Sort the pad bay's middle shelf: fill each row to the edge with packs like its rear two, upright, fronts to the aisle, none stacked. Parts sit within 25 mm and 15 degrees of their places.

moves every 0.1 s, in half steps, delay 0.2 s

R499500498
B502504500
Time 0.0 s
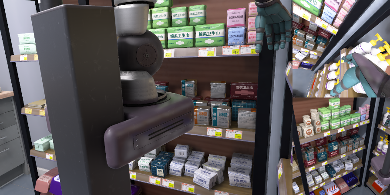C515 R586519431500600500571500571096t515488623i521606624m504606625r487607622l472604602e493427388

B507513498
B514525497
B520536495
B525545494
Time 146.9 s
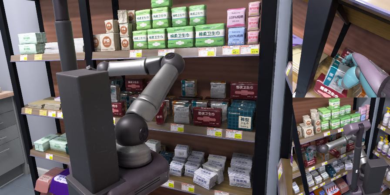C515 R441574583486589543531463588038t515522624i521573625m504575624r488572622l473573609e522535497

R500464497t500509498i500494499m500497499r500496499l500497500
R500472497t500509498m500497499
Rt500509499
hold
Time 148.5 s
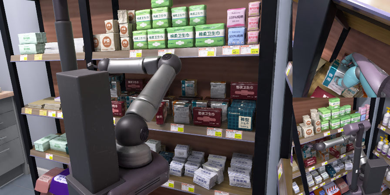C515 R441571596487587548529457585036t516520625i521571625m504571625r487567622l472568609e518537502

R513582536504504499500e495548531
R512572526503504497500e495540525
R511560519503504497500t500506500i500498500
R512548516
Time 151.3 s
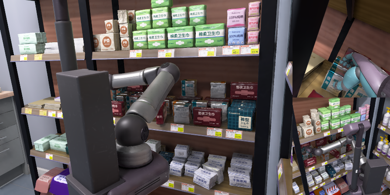C515 R445585603489585551531454583065t515507625i521587626m504587626r487587622l472589609e519544506

R484488402474502509500e513474475
R484504405477504507500e511484482
R485512415480504504500
R488516434484504503500
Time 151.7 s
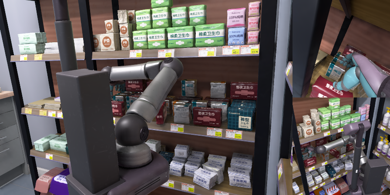C515 R442583588484591539534468588065t515507625i521587626m504587626r487587622l472589609e521539501

R491516453489502502500
R495510473494502502500
hold
R500500494
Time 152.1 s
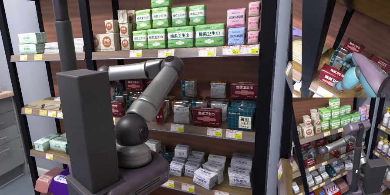C515 R440586579483593533536475590065t515507625i521587626m504587626r487587622l472589609e522538500

hold
hold
R504504507
R506510516499502498500
R506522519
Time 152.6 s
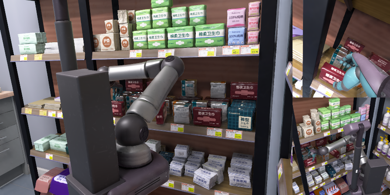C515 R440586579483593532537475590065t515507625i521587626m504587626r487587622l472589609e522538500

R505532515t500503500i500496500m500495500r500496500l500497500
R502540509l500497500e500524516
R503542503m500495500r500496500l500498499
R500538500t500503500i500497500r500497500l499502499
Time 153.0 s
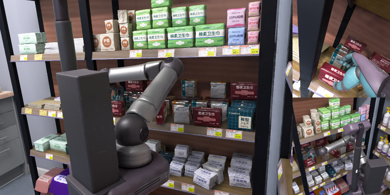C515 R441591582484593532537476590060t515509625i521584626m504584626r487584622l473584611e521540502

R500532497t500503500l499503498
R499520496m500499500l499501498
Rl499504498
R500502497t500503500i500498500m500498500l499501498
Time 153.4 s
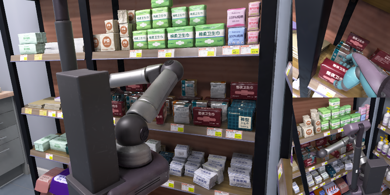C515 R441597582484593532537476590055t515512625i521581626m504582626r487582622l473583611e521543504

R500500497498500501500t500505500i500494500m500494500r500494500l500499499
Rt500511500i500488500m500488500r500488500l500488500
Rt500507500i500492500m500492500r500492500l500491500
Rt500505499i500497499m500498499r500493499l500491500
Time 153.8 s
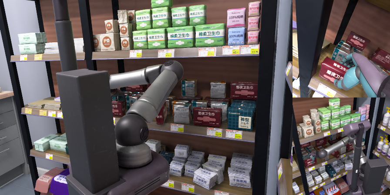C515 R441597582484594531537476590044t515517625i521576626m504576626r487576622l473581609e521543504

Rt500511498i500494499m500497499r500494499l500493500
Rt500514497i500493498m500496499l500494500
R500496497
R500486497i500494499r500496500l500497500
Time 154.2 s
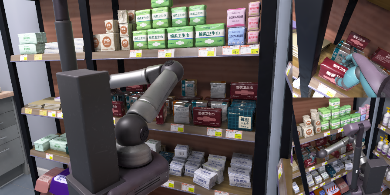C515 R441597582483594531537477590031t516524624i521570625m504570625r487569622l472570609e522543504

R500474497t500508498m500498499
R500464497m500498500
R500464497t500508498i500495499r500497500e496490495
R500472497m500498500l500499500e499496498
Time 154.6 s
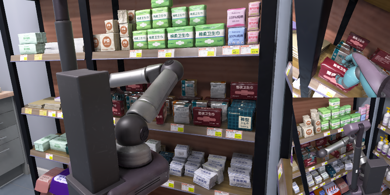C515 R441595582483594531537477590026t516527623i521568625m504568624r487566622l472567609e521542503

Rt500508498l500498500
Rm500498499
Rt500507499r500498499
hold
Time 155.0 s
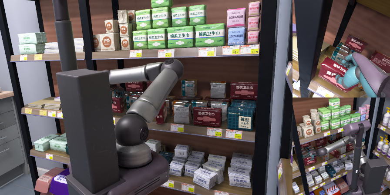C515 R441591582484594531537477590024t516528623i521567625m504567625r487565622l472566609e522541502

Rt500506499m500499500
Rt499505499i500497500r501497500l500499500
R502496496500494500500t499503499i500498500
R507494496500486500500t499502500i500499500
